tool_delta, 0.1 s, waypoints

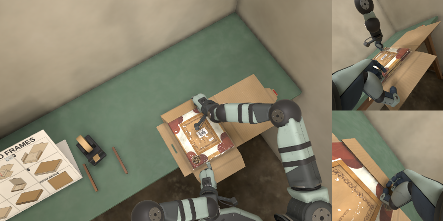R 54 1293 498, -4 100 8, -48 -9 87, 0, tips 15 33 90, 15 52 91, 6 36 59, -8 34 52. L 102 1274 201, 22 94 28, 24 22 -94, 28, tips 12 -11 90, 13 -68 91, 6 -36 62, -8 -34 55. Base. Camera 2099, -6 93 35, 100 6 0

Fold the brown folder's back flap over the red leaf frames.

R500500502498499500501t500500500i499501501m500500502r500500501 L499529529506499511501t499500500i500500500m500499499r500500499 B500500500
